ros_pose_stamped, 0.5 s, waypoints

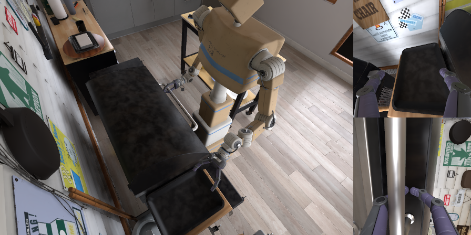R 312 -281 964, 100 7 -4, 4 0 100, 2, tips 0 -16 147, 0 3 145. L 489 473 1114, 80 22 -56, 7 -96 -27, 121, tips 0 69 146, 0 -69 147. Camera 764 653 2056, -30 -49 -82, -86 51 1
right_pose: {position: {x: 0.3121, y: -0.2808, z: 0.9636}, orientation: {x: 0.492, y: 0.526, z: 0.509, w: 0.471}}
right_gripper: {position: 0.0017}
right_thumb: {thumb_x: 0.0000, thumb_y: -0.0156, thumb_z: 0.1472}
right_index: {index_x: 0.0000, index_y: 0.0027, index_z: 0.1447}
left_pose: {position: {x: 0.4892, y: 0.4732, z: 1.1142}, orientation: {x: -0.884, y: 0.031, z: -0.446, w: 0.139}}
left_gripper: {position: 0.1211}
left_thumb: {thumb_x: 0.0000, thumb_y: 0.0691, thumb_z: 0.1458}
left_index: {index_x: 0.0000, index_y: -0.0686, index_z: 0.1467}

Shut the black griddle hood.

right_pose: {position: {x: 0.2966, y: -0.2799, z: 0.9505}, orientation: {x: 0.511, y: 0.541, z: 0.489, w: 0.456}}
right_gripper: {position: 0.0452}
right_thumb: {thumb_x: 0.0000, thumb_y: -0.0310, thumb_z: 0.1461}
right_index: {index_x: 0.0000, index_y: 0.0300, index_z: 0.1470}
left_pose: {position: {x: 0.4869, y: 0.4744, z: 1.1147}, orientation: {x: -0.884, y: 0.031, z: -0.446, w: 0.139}}
left_gripper: {position: 0.1213}
left_index: {index_x: 0.0000, index_y: -0.0695, index_z: 0.1462}
